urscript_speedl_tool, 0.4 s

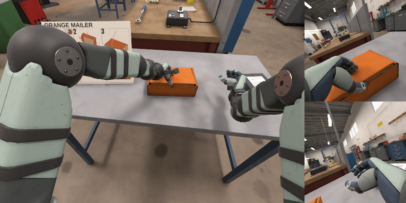R 316 367 496, -38 21 90, 85 -30 43, 26, tips 13 20 104, 18 59 105, 4 58 105, -10 58 103. L 86 400 509, 51 86 11, -5 16 -99, 43, tips 13 -11 105, 18 -67 105, 3 -67 105, -10 -70 102. Base. Camera 494, 0 73 68, 100 0 0

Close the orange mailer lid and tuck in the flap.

speedl(in_tool([0.000, 0.000, 0.000, 0.00, 0.00, 0.00]), a=5) # right
rq_move(172) # right
set_thumb([0.000, 0.000, 0.000]) # right
set_index([0.000, 0.000, 0.000]) # right
set_middle([0.000, 0.000, 0.000]) # right
set_ring([0.000, 0.000, 0.000]) # right
speedl(in_tool([-0.013, 0.006, 0.027, -0.09, 0.00, -0.05]), a=5) # left
rq_move(119) # left
set_thumb([0.000, 0.000, 0.000]) # left
set_index([0.000, 0.000, 0.000]) # left
set_middle([0.000, 0.000, 0.000]) # left
set_ring([-0.001, 0.003, 0.000]) # left
set_base([0.000, 0.000, 0.000])
